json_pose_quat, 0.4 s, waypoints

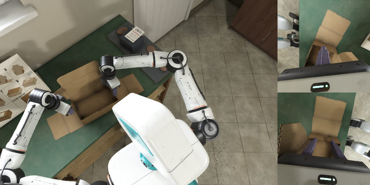R 496 -14 90, 1 6 -100, -100 -5 -1, 61. L 475 231 124, 2 -13 -99, 83 55 -6, 0. Base. Camera 52 79 1052, 33 -21 -92, -51 -86 1
{"right": {"position": [0.496, -0.014, 0.090], "rotation": [0.025, -0.726, 0.687, 0.019], "gripper": 0.061}, "left": {"position": [0.475, 0.231, 0.124], "rotation": [0.039, 0.472, 0.879, -0.056], "gripper": 0.000}, "base": [0.000, 0.000, 0.000]}

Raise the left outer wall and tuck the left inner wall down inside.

{"right": {"position": [0.496, -0.016, 0.075], "rotation": [0.020, -0.732, 0.681, 0.018], "gripper": 0.060}, "left": {"position": [0.477, 0.304, 0.099], "rotation": [0.010, 0.277, 0.960, -0.032]}}
